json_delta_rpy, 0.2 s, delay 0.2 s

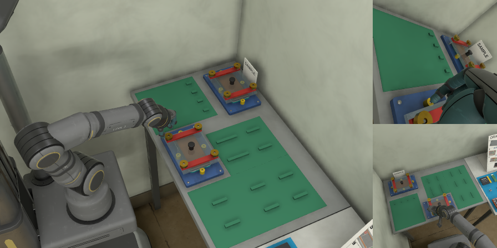R 346 101 876, -1 0 -100, 79 62 -1, 22, tips 13 15 105, 13 64 105, 5 36 62. Base. Camera 89 -765 1923, 23 62 -75, 94 -35 0

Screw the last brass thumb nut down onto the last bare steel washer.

{"arm": {"position": {"x": 0.4, "y": -3.1, "z": 3.6}, "rotation": {"roll": 0.0, "pitch": 0.0, "yaw": 6.5}}}
